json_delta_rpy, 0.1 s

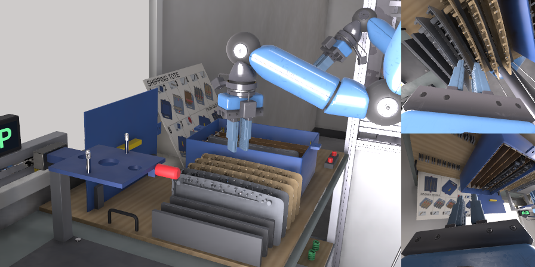R 537 -121 307, 41 53 -75, -79 61 0, 16. L 440 392 204, 0 0 -100, -40 -91 1, 20. Base. Camera -178 1218 549, 64 -71 -30, -74 -67 3

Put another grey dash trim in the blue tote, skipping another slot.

{"left": {"position": {"x": -10.6, "y": 13.0, "z": -6.8}, "rotation": {"roll": 0.1, "pitch": 0.1, "yaw": 9.1}}}
